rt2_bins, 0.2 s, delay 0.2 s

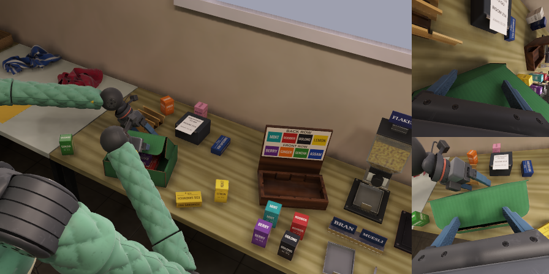R 696 -122 188, 71 9 -69, 13 -99 0, 96. L 854 -101 108, 17 -59 -79, -35 -78 51, 100. Base. Camera -295 -667 1143, 75 21 -63, 31 -95 5

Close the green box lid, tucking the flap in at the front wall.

0 131 129 114 128 122 129 33 127 128 127 128 124 126 23 128 128 128
